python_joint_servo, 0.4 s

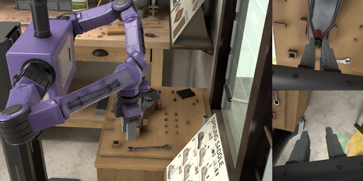R joints 146 80 50 119 63 122 -30, 409 -351 1038, 0 0 -100, 42 -91 0, 34. L joints 112 8 69 98 87 84 149, 413 -52 926, 0 0 -100, 100 1 0, 15. Torso joints 722. Base. Camera 490 -1301 1793, -5 85 -53, 100 6 1
right.servo_j([2.542, 1.388, 0.868, 2.076, 1.096, 2.129, -0.518])
right.gripper.move(0.034)
left.servo_j([1.958, 0.142, 1.199, 1.713, 1.511, 1.458, 2.597])
left.gripper.move(0.015)
torso.move(0.722)
base.move(0.000, 0.000, 0.000)

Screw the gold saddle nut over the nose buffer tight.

left.servo_j([1.959, 0.143, 1.198, 1.715, 1.512, 1.457, 2.512])
left.gripper.move(0.000)
